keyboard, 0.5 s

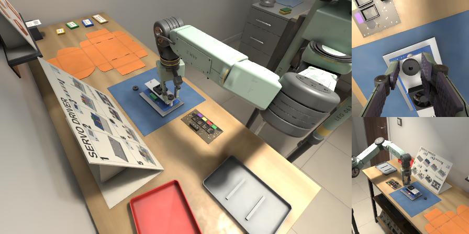R -15 481 493, 0 100 0, -94 0 -34, 34. Base. Camera 564, 1 78 62, 100 -1 0

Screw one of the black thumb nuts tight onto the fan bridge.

> e7 x14
